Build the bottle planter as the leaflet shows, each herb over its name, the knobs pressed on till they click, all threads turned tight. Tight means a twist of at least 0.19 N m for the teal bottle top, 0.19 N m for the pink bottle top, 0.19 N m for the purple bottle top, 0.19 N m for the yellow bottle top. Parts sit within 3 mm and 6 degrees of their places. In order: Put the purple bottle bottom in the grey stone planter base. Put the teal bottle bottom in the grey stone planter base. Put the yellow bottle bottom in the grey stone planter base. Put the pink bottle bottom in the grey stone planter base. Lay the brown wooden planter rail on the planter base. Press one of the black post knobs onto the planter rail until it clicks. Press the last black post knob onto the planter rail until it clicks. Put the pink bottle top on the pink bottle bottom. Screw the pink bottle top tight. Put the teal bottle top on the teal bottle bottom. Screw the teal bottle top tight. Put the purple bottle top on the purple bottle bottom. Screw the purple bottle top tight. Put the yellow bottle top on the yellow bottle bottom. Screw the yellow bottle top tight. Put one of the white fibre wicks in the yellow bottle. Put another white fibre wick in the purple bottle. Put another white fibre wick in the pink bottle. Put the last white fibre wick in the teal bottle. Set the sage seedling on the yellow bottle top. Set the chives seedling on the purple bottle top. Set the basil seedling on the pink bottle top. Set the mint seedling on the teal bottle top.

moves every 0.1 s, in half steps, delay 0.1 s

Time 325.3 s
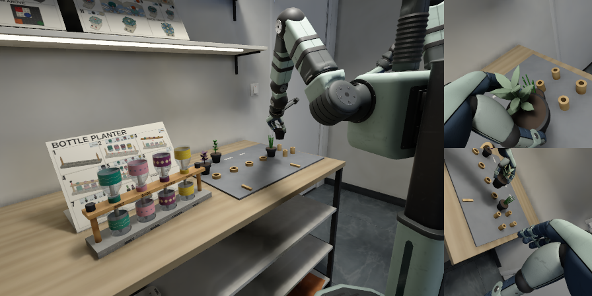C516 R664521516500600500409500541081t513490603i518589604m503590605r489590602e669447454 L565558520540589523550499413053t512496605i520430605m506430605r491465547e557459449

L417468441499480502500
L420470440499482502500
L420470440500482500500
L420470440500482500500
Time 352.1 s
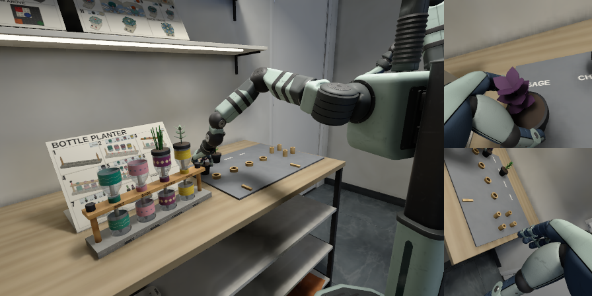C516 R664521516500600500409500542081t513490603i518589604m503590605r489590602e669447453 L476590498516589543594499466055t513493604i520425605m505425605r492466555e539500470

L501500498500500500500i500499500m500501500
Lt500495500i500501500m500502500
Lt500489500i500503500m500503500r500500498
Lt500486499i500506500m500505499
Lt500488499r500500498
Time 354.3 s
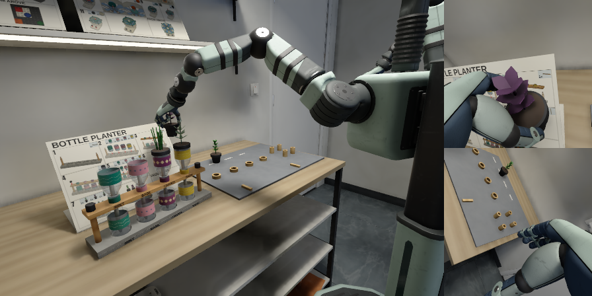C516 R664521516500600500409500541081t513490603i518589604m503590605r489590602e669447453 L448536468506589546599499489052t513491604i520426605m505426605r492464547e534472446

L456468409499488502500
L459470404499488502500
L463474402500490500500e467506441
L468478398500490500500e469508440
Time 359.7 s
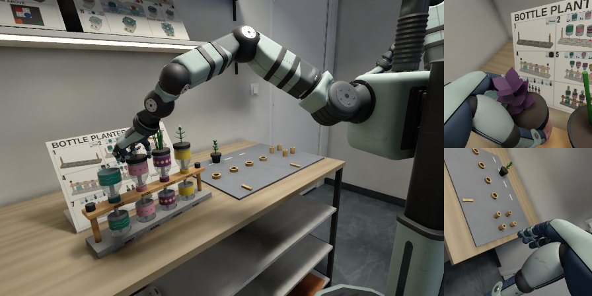C516 R664521516500600500409500541081t513490603i518589604m503590605r489590602e669447454 L436548407494589545599499515065t513498605i520420605m505420605r492465548e516477414

Li500499500m500499500r500501505
L504480491t500503500i500499500m500499500r500500504
L507450476t500505500i500496500m500496500
L508424464
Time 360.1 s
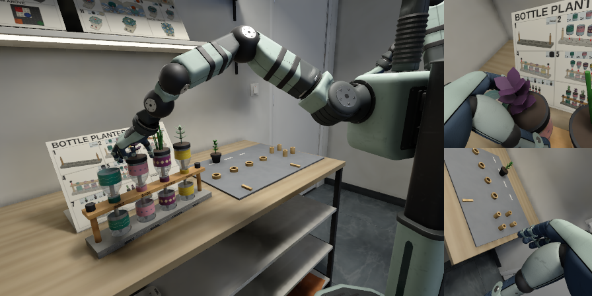C516 R663521516500600500409500542081t513490603i518589604m503590605r489590602e669447454 L436547406494589545599499515073t513504604i520417605m505418605r492466554e517476414

L508414460500502500500m500497500e510486478
L510410468500504500500e510488478
L510406485500508500500e516480472
L514414507500510500500
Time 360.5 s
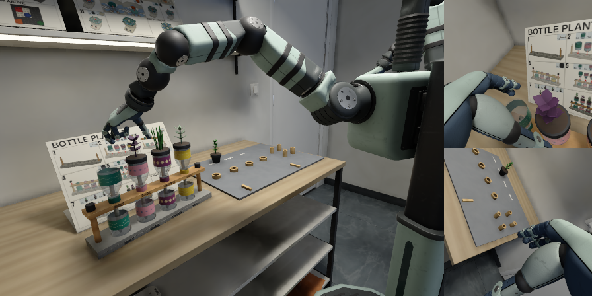C516 R664521515500600500409500542081t513490603i518589604m503590605r489590602e669447454 L437527398495589545599499513081t513508604i520413605m506414605r492466555e521471407

L520430524500510500500
L524450543500508500500
L529466564502510501500
L534482581502512501500
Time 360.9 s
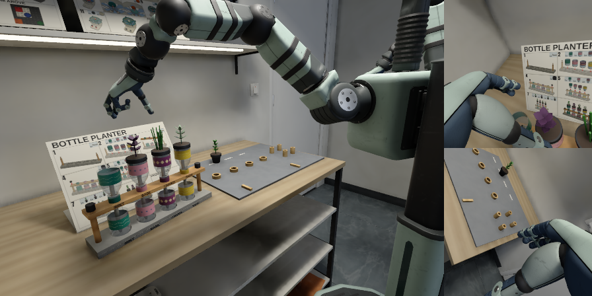C516 R664521515500600500409500541081t513490603i518589604m503590605r489590602e669447454 L441515404498589545600499506081t513508604i520413605m506414605r492466555e525466408

L538498594500512500500
L537512598500512500500
L535522597500512500500
L535528594501512498500
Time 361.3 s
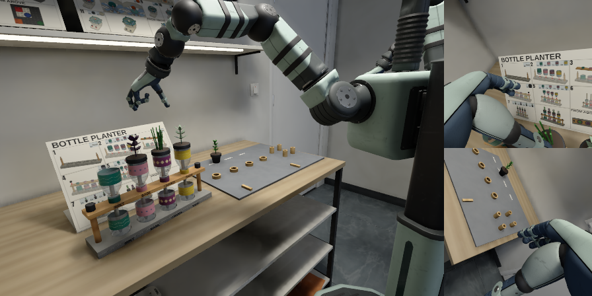C516 R664521516500600500409500542081t513490603i518589604m503590605r489590602e669447454 L448514423502589545600499498081t513508604i520413605m506414605r492466555e530463423

L535532594501512498500
L533536590500512500500
L533540590502514501500
L533542593502514501500
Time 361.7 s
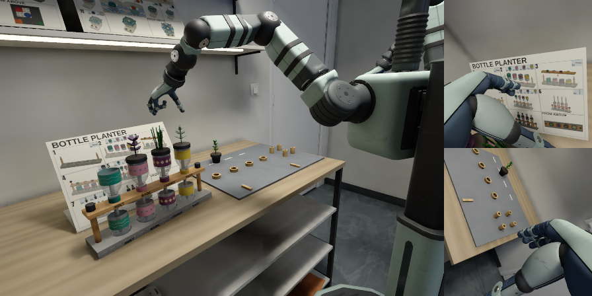C516 R664521516500600500409500542081t513490603i518589604m503590605r489590602e669447454 L455521444506589545599499489081t513508604i520413605m506414605r492466555e536464437

L533544590500512500500
L533546590500512500500
L531546589500512500500
L531546589500512500500e519534554
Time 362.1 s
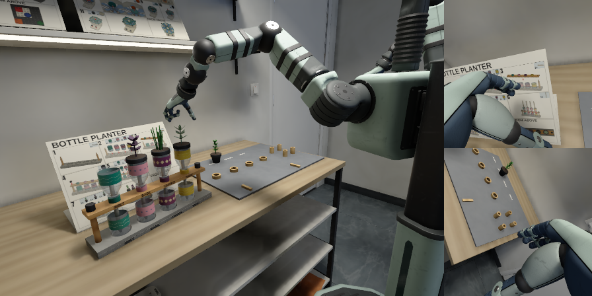C516 R664521516500600500409500542081t513490603i518589604m503590605r489590602e669447454 L462532464511589544598499479081t513508604i520413605m506414605r492466555e540468449

L529548588500512500500
L529550588502512501500
L529552585502512501500
L529552585500512500500
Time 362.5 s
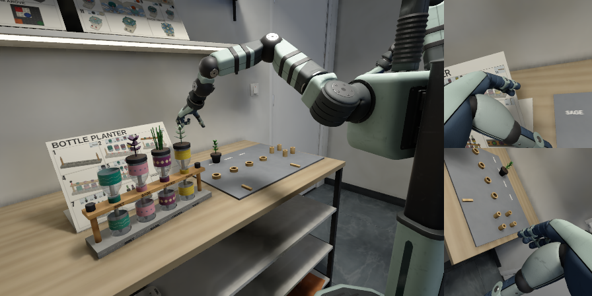C516 R664521516500600500409500542081t513490603i518589604m503590605r489590602e669447454 L470544486515589543595499469081t513508604i520413605m506414605r492466555e545477462

L529550585500512500500
L531552586502512501500e514546536
L529554585502512501500e512550535
L527554584500512500500
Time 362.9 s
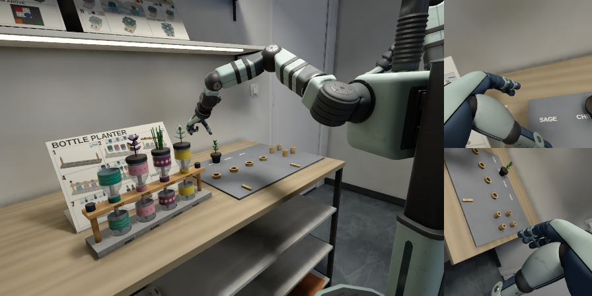C516 R664521516500600500409500542081t513490603i518589604m503590605r489590602e669447453 L475555503519589542592499461081t513508604i520413605m506414605r492466555e548484467

L527554584500512500500
L527550577502512501500
L524544567502510501500
L518530548502506501500
